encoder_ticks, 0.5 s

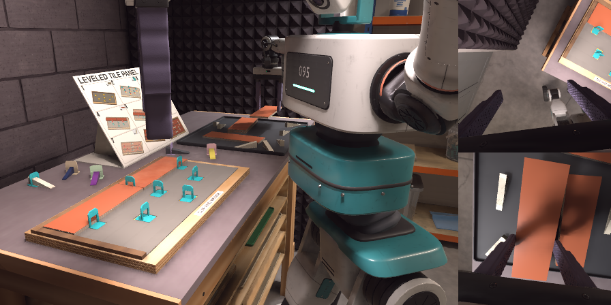R joints 86 138 -81 74 -89 97 -119, -51 -740 986, 0 0 -100, 82 -58 0, 75. L joints 139 41 -116 83 124 -103 37, 458 267 1193, 0 0 -100, 0 -100 0, 128. Torso joints 366. Base. Camera 475 686 1277, -23 -92 -31, -97 24 -1
3029,3614,1128,2886,1034,3153,699,75,3635,2512,723,2989,3464,876,2473,128,366,0,0,2048

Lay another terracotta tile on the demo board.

3051,3622,1128,3087,1045,3161,889,65,3633,2515,722,2995,3462,881,2475,128,370,0,0,2048
